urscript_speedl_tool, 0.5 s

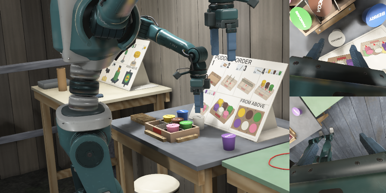R 201 192 1304, 0 100 0, 21 0 -98, 110. L 187 480 1843, -1 100 0, 26 0 97, 68. Base. Camera 1367, -1 22 97, 100 6 0

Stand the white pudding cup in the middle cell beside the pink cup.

speedl(in_tool([0.000, 0.000, 0.000, 0.00, 0.00, 0.00]), a=5) # right
rq_move(0) # right
speedl(in_tool([-0.002, 0.004, 0.010, 0.00, 0.00, 0.00]), a=5) # left
rq_move(97) # left
set_base([0.000, 0.000, 0.000])
